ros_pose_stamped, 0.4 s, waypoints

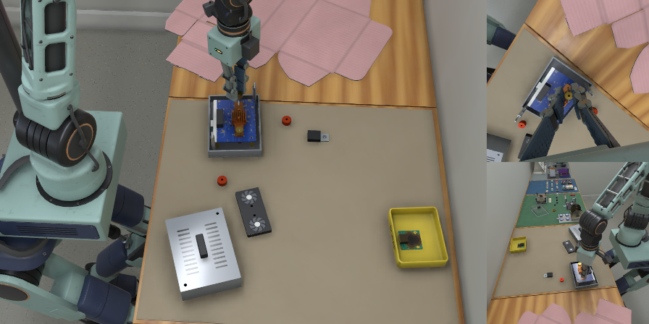R 337 223 85, 0 0 -100, 58 82 0, 15. Base. Camera 417 -712 1176, -4 56 -82, 100 6 -1
pose: {position: {x: 0.3372, y: 0.2230, z: 0.0849}, orientation: {x: 0.303, y: 0.953, z: 0.000, w: 0.003}}
gripper: {position: 0.0152}
base: {forward: 0.0000, left: 0.0000, turn_left: 0.000}

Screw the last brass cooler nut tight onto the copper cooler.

pose: {position: {x: 0.3367, y: 0.2222, z: 0.0779}, orientation: {x: 0.304, y: 0.953, z: 0.000, w: 0.002}}
gripper: {position: 0.0000}
base: {forward: -0.0002, left: 0.0000, turn_left: 0.000}
